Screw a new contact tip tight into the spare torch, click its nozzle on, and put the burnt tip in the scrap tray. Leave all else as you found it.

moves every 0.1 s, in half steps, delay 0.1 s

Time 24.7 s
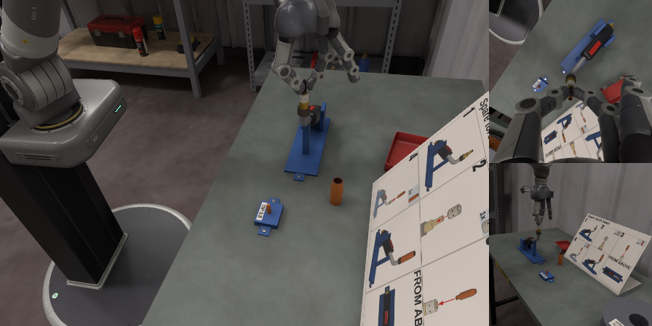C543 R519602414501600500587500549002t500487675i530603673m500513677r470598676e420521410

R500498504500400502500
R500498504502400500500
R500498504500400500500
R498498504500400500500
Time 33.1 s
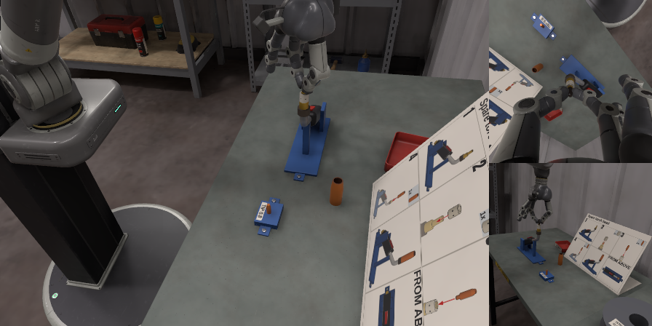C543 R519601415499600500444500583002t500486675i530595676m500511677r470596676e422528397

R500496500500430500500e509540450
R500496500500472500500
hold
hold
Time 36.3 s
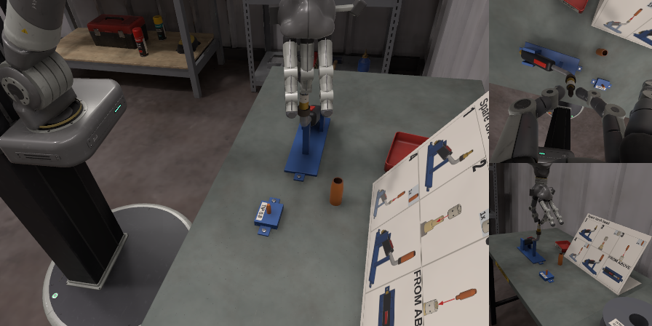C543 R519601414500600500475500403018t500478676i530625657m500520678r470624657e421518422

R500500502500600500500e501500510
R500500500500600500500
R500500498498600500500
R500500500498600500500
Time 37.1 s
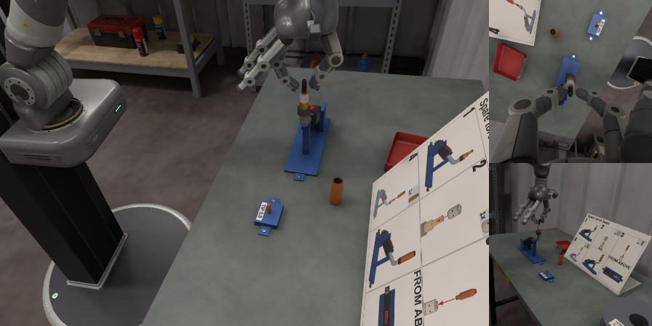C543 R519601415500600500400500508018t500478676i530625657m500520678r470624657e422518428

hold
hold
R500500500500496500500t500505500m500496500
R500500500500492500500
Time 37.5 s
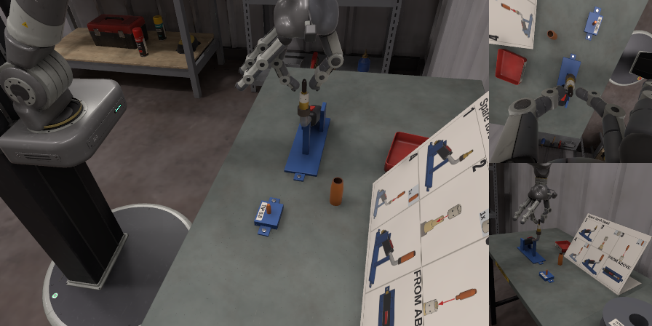C543 R519601414500600500400500509018t500478676i530625657m500520678r470624657e422518428

R500500500500492500500t500505500
R500498500500492500500t500505500m500496500
R500498500500490500500t500505500m500496500
R500500500500490500500t500499500m500496500
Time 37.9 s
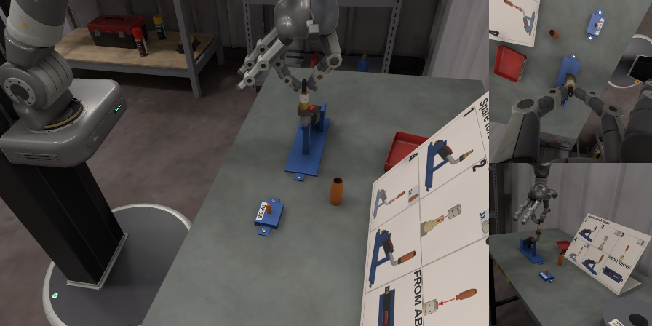C543 R519601414500600500400500503009t500483676i530625657m500516678r470624657e422518427

R500500500500466500500t500508497i500499501m500489496r500499501
R500500500500428500500t500521489i500496503m500469483r500495504
R500500500500406500500t500533481i500492506m500454468r500493506e497500480
R500500500500402500500t500534479i500493506m500451464r500492506
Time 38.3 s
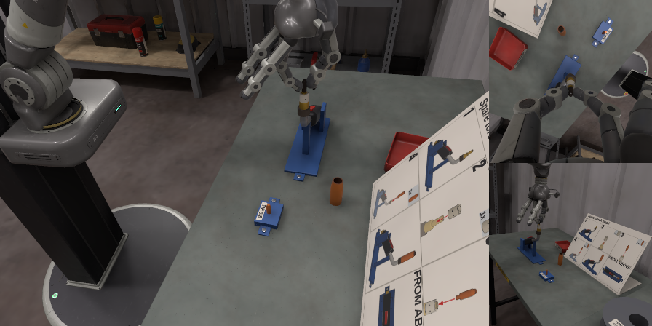C543 R519601414500600500407500464003t500486675i530622660m500513677r470622659e422518425

R500498500500402500500t500534480i500492506r500492506
R500498500500400500500i500492506r500492506
R500498500502400500500i500492506r500492505
R500498498502400500500i500492505r500492505
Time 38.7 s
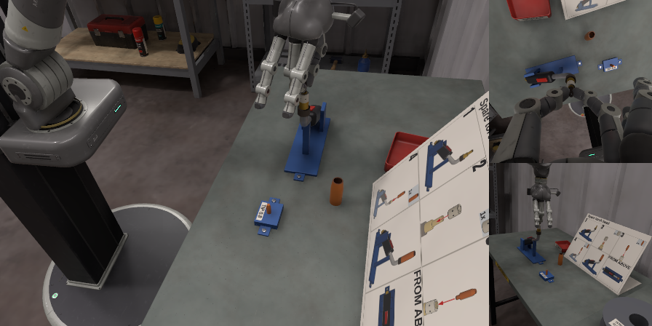C543 R519601415500600499450499413002t500487675i530613666m500513677r470613666e421518422

R500498498500402500500i500492505r500492505e497502478
R500498500500402500500r500492505
R500498498502400500500i500494503r500492504
R500498500502400500500r500491504
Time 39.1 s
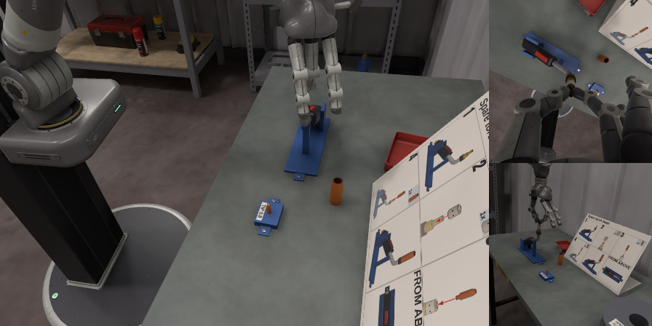C543 R519601415499600499525500403002t500487675i530604672m500513677r470603672e421519418

R500498500500402500500i500496502
R502498500500400500500i500495502
R502498500502400500500
R502498500502402500500e499508478
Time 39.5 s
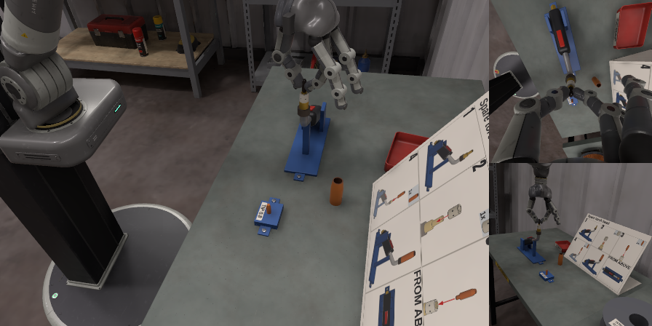C543 R519601414500600499586500449002t500487675i530599675m500513677r470595676e421519415

R502498500500402500500i500498501
R502498500500400500500
R502498500500400500500
R502498502500400500500
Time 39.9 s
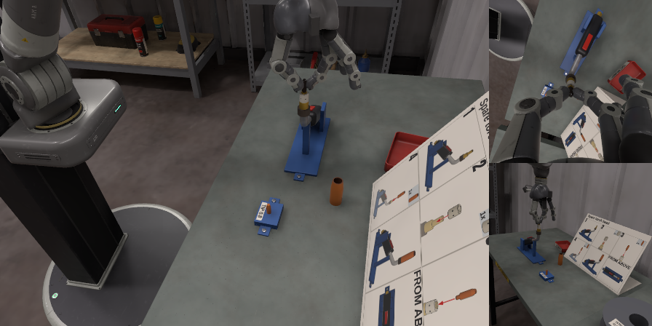C543 R519601414500600500594500533002t500487675i530595676m500512677r470595676e420521410

R502498502500400502500
R500498502500400502500e505512478
R500498502500400500500
R500498502500402500500
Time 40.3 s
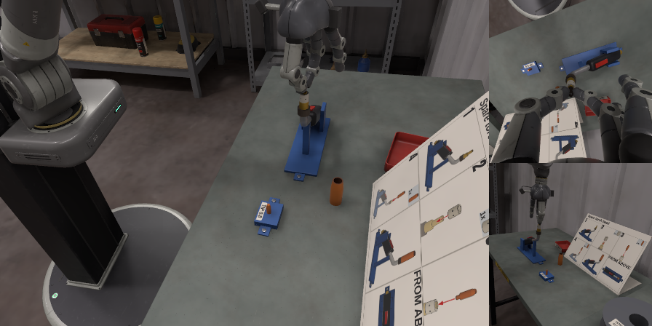C543 R519601414500600500544500590002t500487675i530595676m500513677r470595676e420523406

R500498502500402502500
R500498502500400502500
R500498502500400500500e503512476
R498498502500400500500e505526454
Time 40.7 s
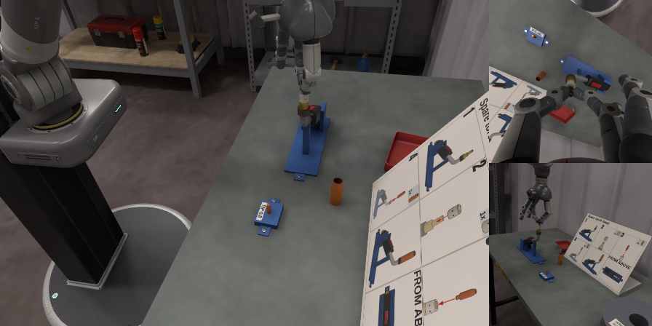C543 R519601414500600500478500597002t500487675i530595676m500513677r470595676e421524404

R498498502500398500500e510542434
R498498502500412500500e512546439
R498498502500454500500
hold
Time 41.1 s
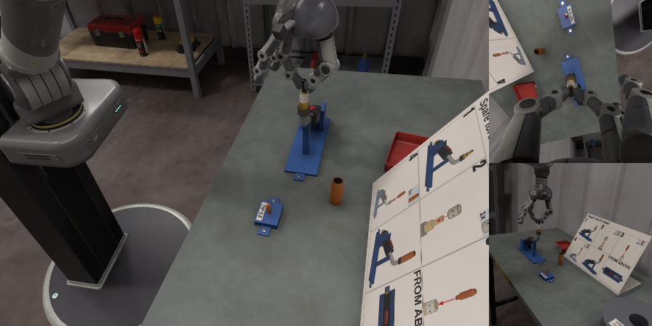C543 R519601414500600500417500556002t500487675i530595676m500513677r470595676e423532392

hold
R498498500500498500500t500529484m500457471
R498498500500496500500t500513495m500480491
R498498502500506500500t500499500m500500501
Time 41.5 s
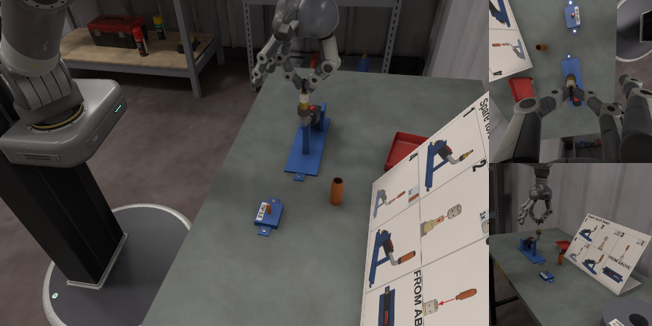C543 R519601414500600500414500551002t500487675i530595676m500513677r470595676e423533391

R498498500500526500500t500498500m500501500
R498500500500558500500t500498499m500503499e500498502
R500500500500584500500t500497499m500503499
R500500500500594500500t500497499i500502499m500503500r500502499
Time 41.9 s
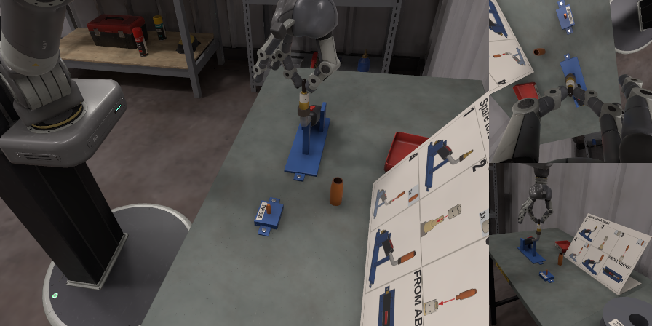C543 R519601414500600500428500569008t500483675i530595676m500515677r470595676e423532391

R500500500500596500500e498492508
R500500500500598500500t500497501i500515492m500502501r500514493
R500500500500598500500i500519489m500502501r500517491
R500498502500596500500t500498501i500519488r500520488e497492510
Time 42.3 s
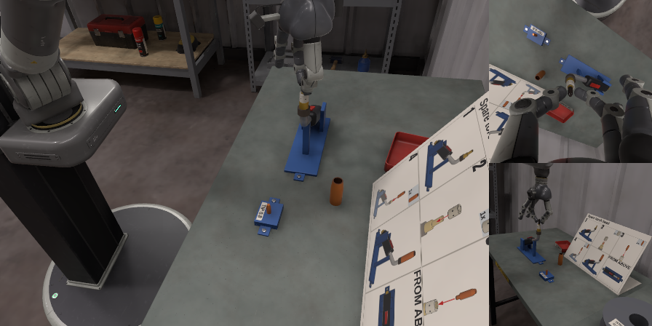C543 R519601414500600500504500600014t500480675i530604672m500518678r470603672e422529395

R500498500500596500500i500515489m500502500r500516489
R500500498500596500500t500499500i500510492r500511491
R498500500500598500500i500507494m500501500r500506495e497492510
R498500500500596500500t500499500r500503497
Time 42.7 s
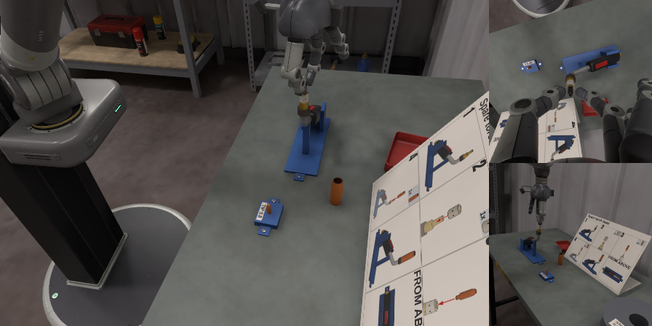C543 R519601414500600500564500577017t500479676i530621660m500520678r470622660e422528397

R500500498500596500500r500505496
R500498500500598500500r500503497e497492512
R500500502500596500500r500502498
R500500500500596500500
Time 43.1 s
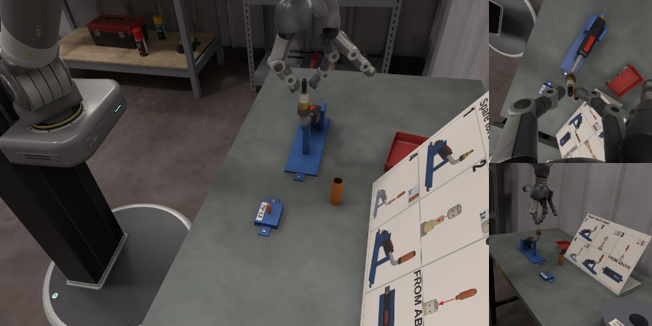C543 R519601414500600500599500511018t500478676i530624657m500520678r470624658e422526399

R500498500500596500500
R500500502500596500500e497492512
R500500500500596500500
R500500500500596500500
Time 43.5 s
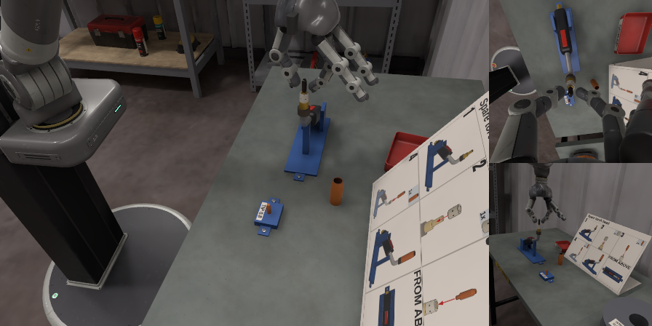C543 R519601415499600500580500440018t500478676i530624657m500520678r470625657e421524403

R500498502500590498500e495494512
R500500500498556498500
hold
hold
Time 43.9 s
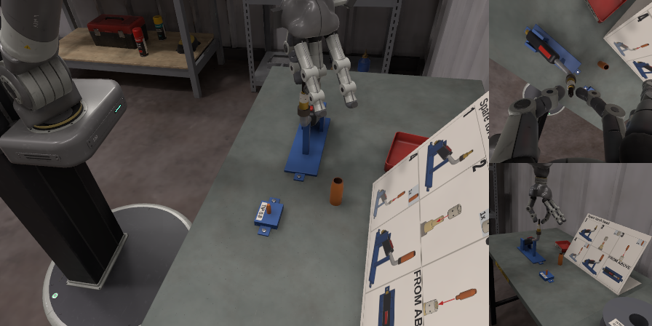C543 R519601414500600500531500405018t500478676i530624657m500520678r470625657e421523406

hold
hold
R498500498500496500500t500504500m500495500
R498500500500492500500
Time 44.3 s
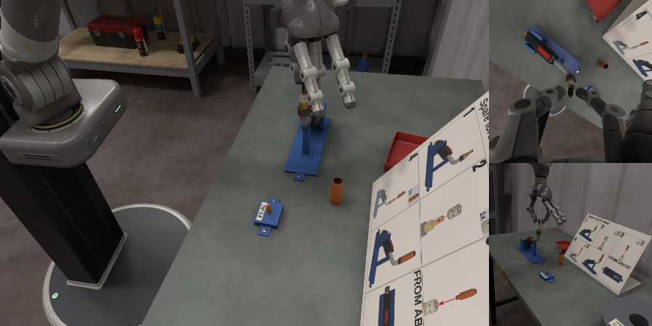C543 R519601414500600500531499405018t500478676i530624657m500520678r470625657e421523406

R498500500500490500500t500504500m500495500
R500500500500492500500t500504500m500495500
R500500500502492500500t500504500m500495500
R500500500502484500500t500504500m500500499
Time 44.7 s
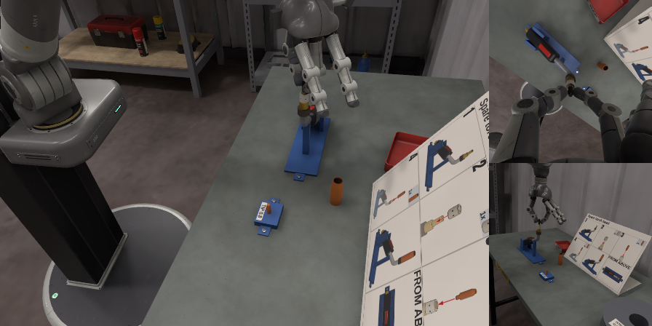C543 R519601414500600500537500407008t500483676i530624657m500514678r470625657e420523405

R500500500500452500500t500505498m500490496r500499501
R500500500500420500500t500518491i500495505m500469484r500494505e503508484
R500500500500406500500t500530483i500493506m500453469r500493506e504514474
R500498500500404500500t500533480i500493506m500449463r500492506
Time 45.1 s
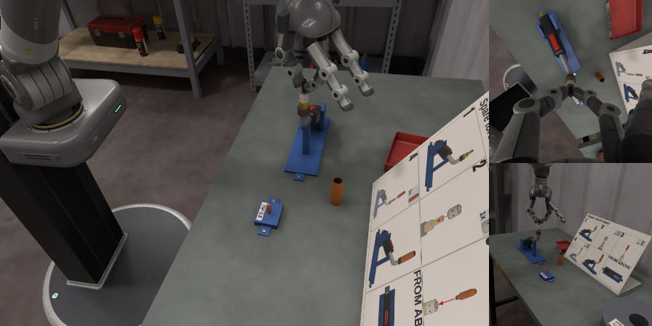C543 R519601414500600500574500432003t500485675i530623659m500512677r470622660e421524403

R498498500500402500500t500534480i500490508r500492506e503510482
R498498500500402500500t500533480i500494504r500492506
R498498500500404500500i500495503r500492505
R498498500500404502500i500497502r500492505e505510484
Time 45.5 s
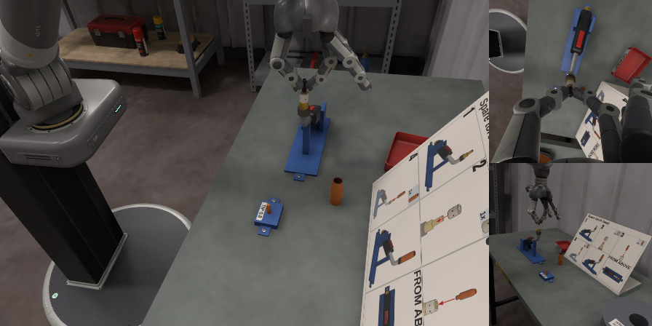C543 R519601414500600500600500502002t500486675i530610669m500512677r470612667e421526399

R498498500500404502500i500494504r500492505
R498498500500404500500i500494504r500492505
R498498500500404500500i500497502r500492505e503512488
R498498500500404502500
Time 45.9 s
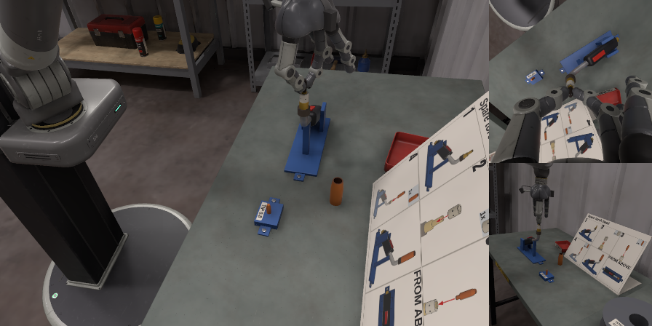C543 R519601414500600500571500570002t500486675i530605672m500512677r470602673e421528396

R498498500500404502500
R498498500498402500500e503510488
R498498500500402500500
R498498500500404500500
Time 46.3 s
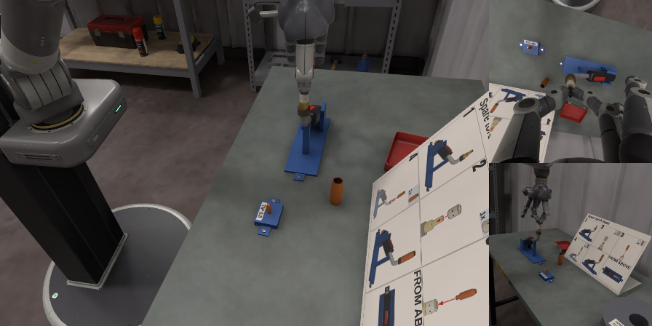C543 R519601414500600500504500600002t500486675i530605672m500512677r470598676e422531393

R498496500498404500500e503506490
R498496500498402500500
R500500500500402500500
R500500500500416500500
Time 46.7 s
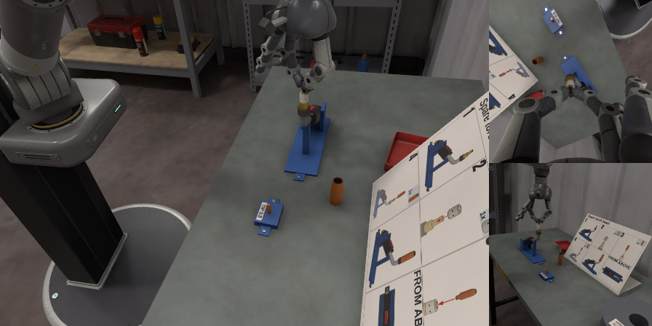C543 R519601414500600500434500575002t500486674i530605672m500512677r470598676e423532391

R500494500500454500500
R500486500
R500480500e500498504
R504474500498506500500e502498506
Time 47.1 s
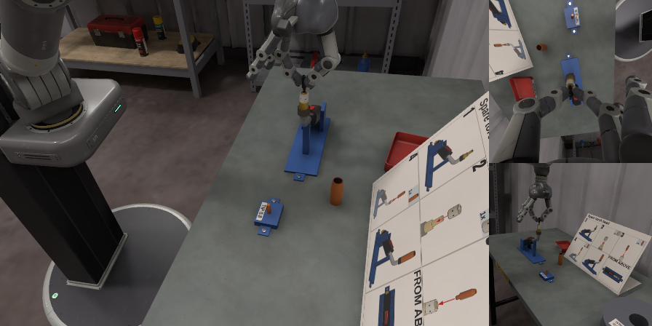C543 R519599414500600500415500552002t500486674i530605672m500512677r470598676e423532391

R520466499498516496500
R540472502498528492500
R568500504497540488500
R588526501495550484500
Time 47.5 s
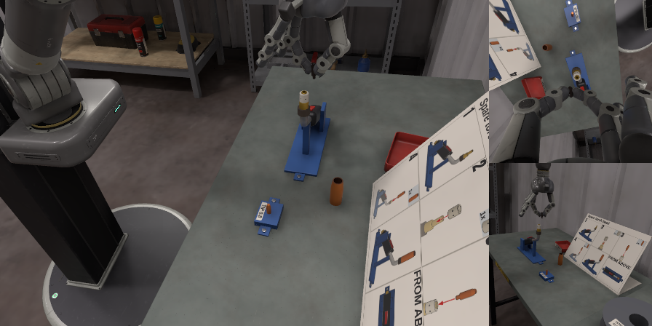C543 R528594414505600498427505568002t500486674i530605672m500512677r470598676e428534395

R588540501497556482500
R578546503499558478500e538538506
R570548502501558476500e530534498
R568548500503558476500e524530499
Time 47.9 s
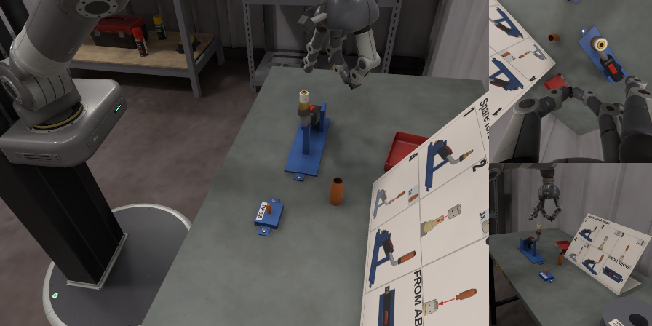C543 R544602415516598493460513591002t500486674i530605672m500512677r470598676e436540398

R564548502506556474500
R562552502508554474500
R562554502510554475500
R564558502510556473500
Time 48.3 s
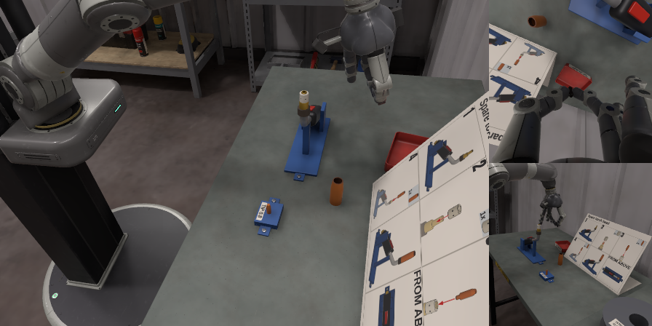C543 R558613415528595487504512599002t500486674i530605672m500512677r470598676e442547400

R568566504512554471500e528544504
R568570502514550473500e530554504
R560570502513542477500
R546560503511532479500
